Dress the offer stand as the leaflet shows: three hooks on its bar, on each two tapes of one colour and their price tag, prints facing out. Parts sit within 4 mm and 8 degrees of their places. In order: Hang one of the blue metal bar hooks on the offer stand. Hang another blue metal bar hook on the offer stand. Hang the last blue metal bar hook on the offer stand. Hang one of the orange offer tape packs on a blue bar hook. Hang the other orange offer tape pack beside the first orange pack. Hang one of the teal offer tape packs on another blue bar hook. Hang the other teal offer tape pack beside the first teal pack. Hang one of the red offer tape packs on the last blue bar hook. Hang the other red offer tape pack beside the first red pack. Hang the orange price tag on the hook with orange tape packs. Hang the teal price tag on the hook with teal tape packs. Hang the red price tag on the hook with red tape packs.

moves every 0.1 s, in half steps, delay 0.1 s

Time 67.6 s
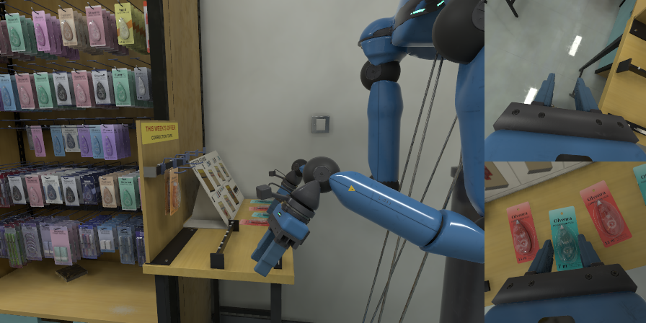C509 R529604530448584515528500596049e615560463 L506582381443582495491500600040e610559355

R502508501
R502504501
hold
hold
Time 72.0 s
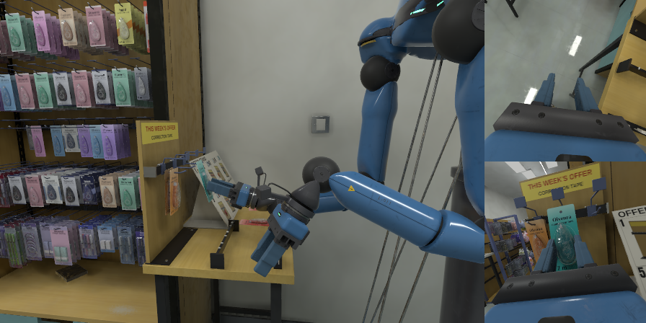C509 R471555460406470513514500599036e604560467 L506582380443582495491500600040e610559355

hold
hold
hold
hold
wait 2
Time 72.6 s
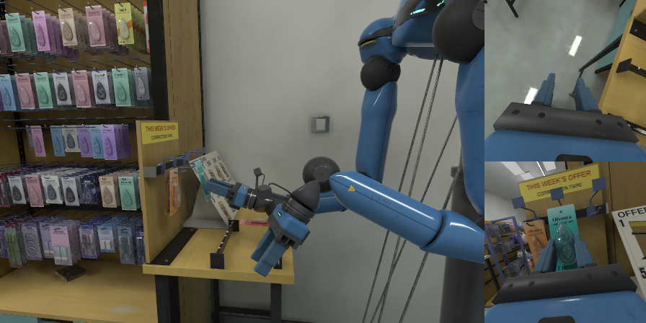C509 R470555461406468515515501599036e603560467 L506582381443582495491500600040e610559355

R496502499
R490506500
R487506500
R489506501
R490504503500500503500
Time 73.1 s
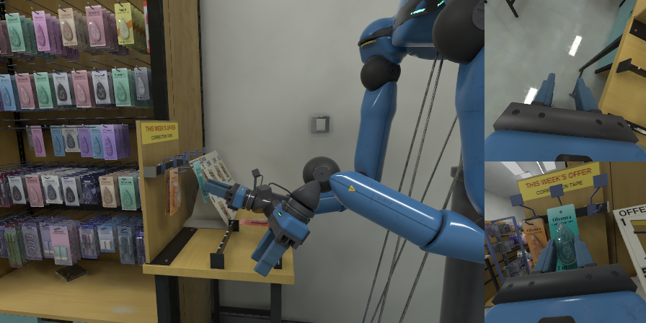C509 R469556461406468515515501599036e601560467 L506582381443582495491500600040e610559355

R492504501
R490502500
R492502501
R494502501
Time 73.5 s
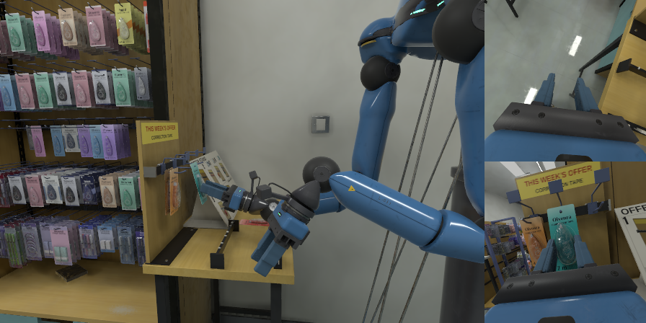C509 R466556461407467515515501599036e598560466 L506582381443582495491500600040e610559355

R497500500
hold
hold
R493502502502500504500
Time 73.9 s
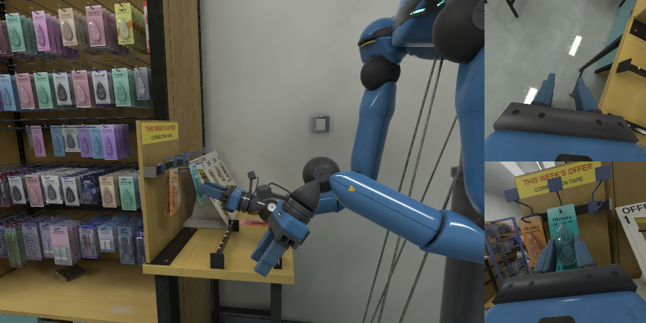C509 R466557461407467515515501599036e597560466 L506582381443582495491500600040e610559355

R486504502502500507500
R483504502499500507500
R483504502499500507500
R485502503502500507500
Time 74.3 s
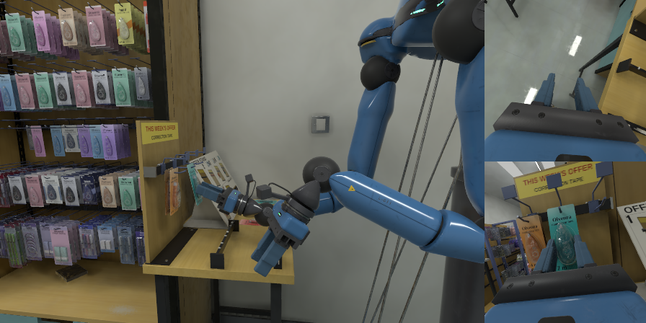C509 R463558461408463514515501599036e593559466 L506582381443582495491500600040e610559355

R485500503502500507500
R478500503501500508500
R472500503501500508500
R468500505501500508500
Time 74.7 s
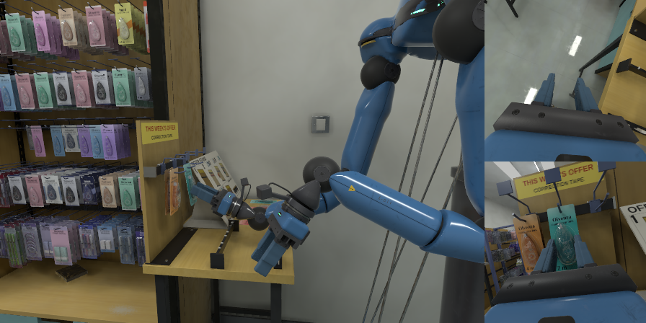C509 R458558462411457514515500599036e586557465 L506581381443582495491500600040e610559355

R469500504501500508500
R478500503502500507500
R488500503502500504500
R493500502500500503500
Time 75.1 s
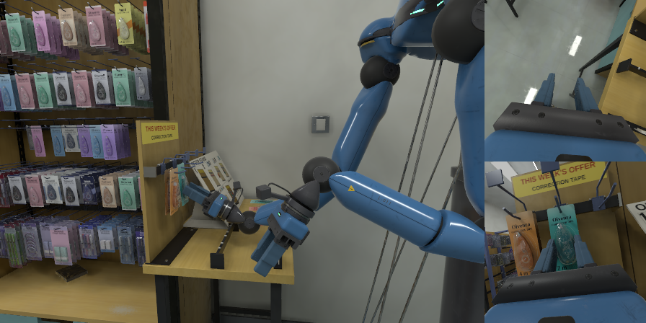C509 R452558463414452513515500599036e576554464 L506582381443582495491500600040e610559355

hold
hold
hold
R500500500500500500516
hold
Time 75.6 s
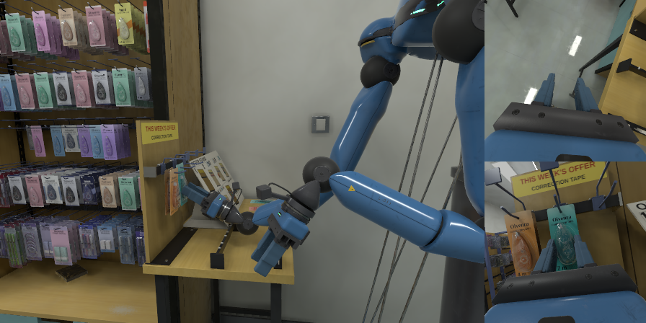C509 R452558463414451513515500599036e574553464 L506582381443582495491500600040e610559355

R500498500
hold
hold
hold
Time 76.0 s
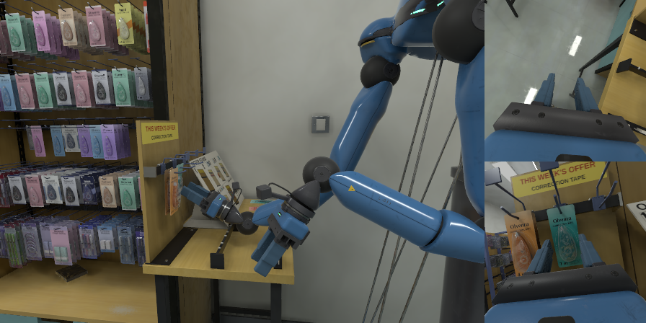C509 R452558463414451513515500599052e574553464 L506582381443582495491500600040e610559355

hold
hold
hold
R517502498
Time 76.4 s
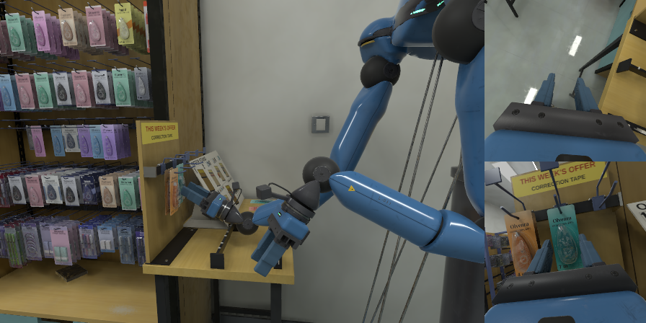C509 R452558463414451513515500599052e574553464 L506582381443582495491500600040e610559355

R534506496
R542508502502500494500
R542508515503500487500
R544512548506504479500
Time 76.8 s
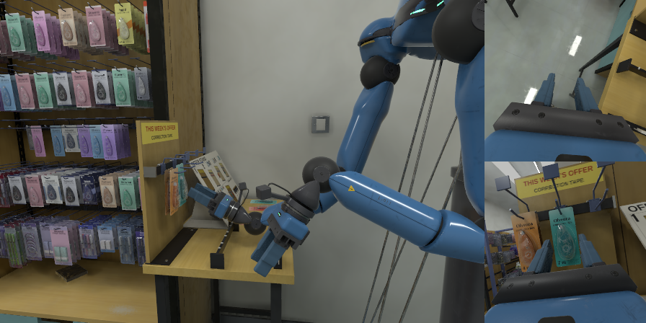C509 R459560463412454513515499599052e582556465 L506582380443582495491500600040e610559355

R544514580508508473500
R542516595507512472500
R540516598505514471500
R538518597505514471500
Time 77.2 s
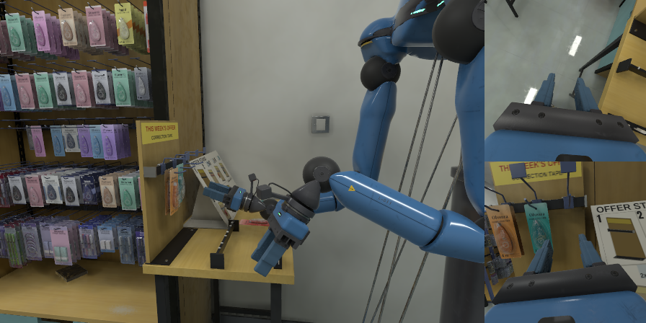C509 R468563481406472517521490597052e599560468 L506582381443582495491500600040e610559355

R540518598505514471500
R540518598504514470500
R542520599502514468500
R542522599501512470500
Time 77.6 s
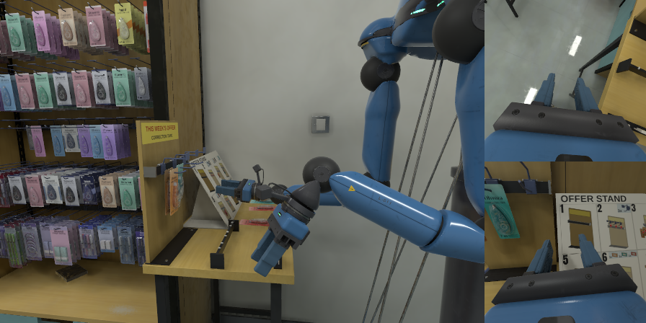C509 R477567502404494526527482594052e610560468 L506582380443582495491500600040e610559355

R543522600501512470500
R545522602499512469500
R546522600496512469500
R544524599495512471500
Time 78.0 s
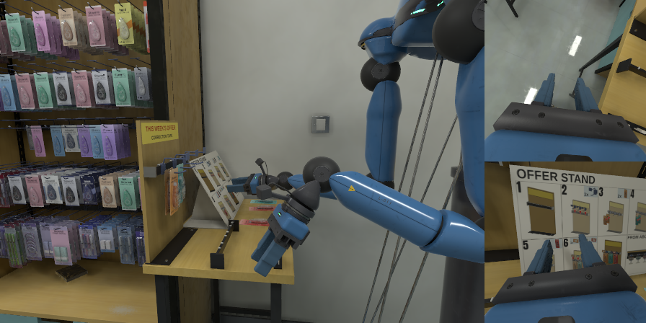C509 R486571521407513533529476592052e613560467 L506582381443582495491500600040e610559355

R546524597495510471500
R548524597494508469500
R548524594492508471500
R551526591490506471500
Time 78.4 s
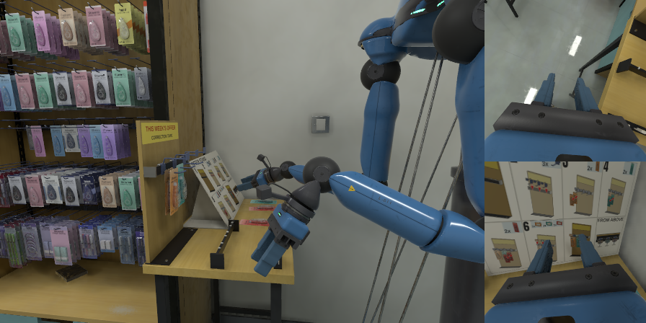C509 R498577545416538538529473592052e608560470 L506582381443582495491500600040e610559355

R552526589488504470500
R554526586487504472500
R557528583484502472500
R559532580480500471500
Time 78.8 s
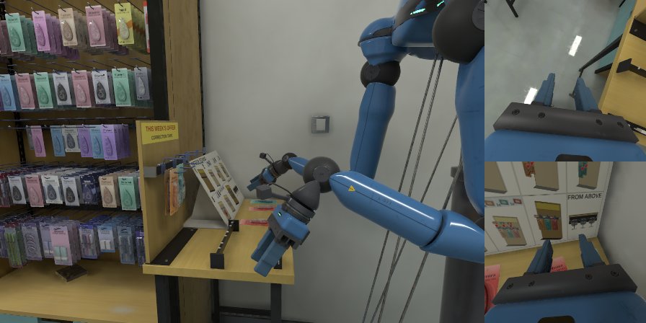C509 R510583564427558535526476594052e602560479 L506582381443582495491500600040e610559355

R563534575477500474500
R564536561476500476500
R561534546475498477500
R550528524476496481500
